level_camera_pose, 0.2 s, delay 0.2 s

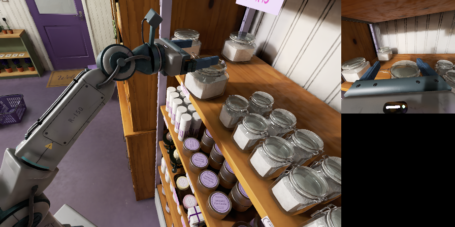R 91 183 452, 86 3 50, 50 1 -86, 103. Camera 1926, 5 67 74, 100 -7 0
R523546363586503550550501414103

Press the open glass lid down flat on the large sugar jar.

R519548371586506550550501414070
